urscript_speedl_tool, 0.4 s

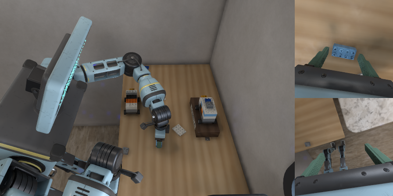R -107 771 295, 0 100 0, -6 0 -100, 110. L 64 1033 647, -1 100 0, 6 0 100, 79. Base. Camera 1066, 0 74 67, 100 0 0

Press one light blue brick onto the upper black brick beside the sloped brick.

speedl(in_tool([0.000, 0.000, 0.000, 0.00, 0.00, 0.00]), a=5) # right
rq_move(0) # right
speedl(in_tool([0.000, -0.001, 0.028, 0.00, 0.00, 0.00]), a=5) # left
rq_move(164) # left
set_base([0.000, 0.000, 0.000])
